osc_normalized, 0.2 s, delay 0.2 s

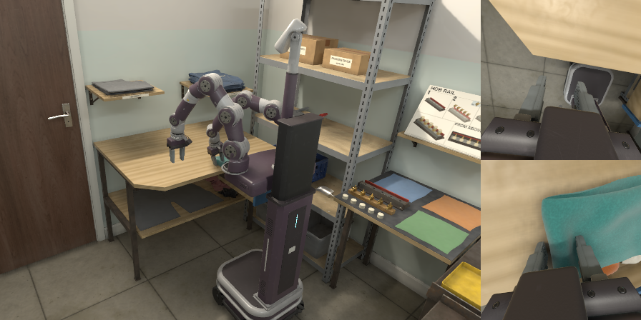R 447 7 821, 5 -27 -96, 1 -96 27, 45. L 370 331 950, 6 0 -100, 0 -100 0, 45. Base. Camera -1087 1119 1744, 69 -58 -43, -62 -78 6

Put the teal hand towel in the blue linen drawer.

[0.002, -0.018, -0.001, -0.057, -0.007, 0.001, 0.34, 0.000, 0.000, 0.000, 0.000, 0.000, 0.000, 0.05, 0.000, 0.000, 0.000]
